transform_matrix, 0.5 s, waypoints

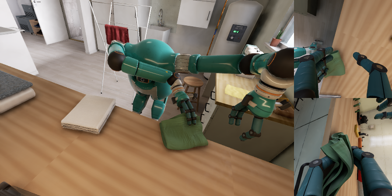R 415 354 61, 69 59 -42, 43 14 89, 5, tips 0 -12 145, 12 9 147, -12 11 147. L 469 503 155, 0 0 -100, 96 27 0, 50, tips 0 34 146, 12 -33 147, -12 -33 146. Camera 882 309 483, -75 -28 -60, -40 91 8
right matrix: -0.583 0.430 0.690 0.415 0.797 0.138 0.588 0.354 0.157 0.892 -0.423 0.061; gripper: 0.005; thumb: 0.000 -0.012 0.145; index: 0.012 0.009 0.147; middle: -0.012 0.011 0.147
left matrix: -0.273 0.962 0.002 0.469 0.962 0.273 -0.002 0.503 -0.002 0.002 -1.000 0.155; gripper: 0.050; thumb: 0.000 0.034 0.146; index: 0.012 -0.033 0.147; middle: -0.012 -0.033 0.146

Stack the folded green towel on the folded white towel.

right matrix: -0.443 0.801 0.403 0.460 0.652 -0.020 0.758 0.328 0.615 0.598 -0.514 0.186; gripper: 0.000; thumb: 0.000 0.020 0.124; index: 0.012 -0.019 0.131; middle: -0.012 -0.016 0.132
left matrix: -0.273 0.962 0.001 0.469 0.962 0.273 -0.001 0.503 -0.002 0.001 -1.000 0.155
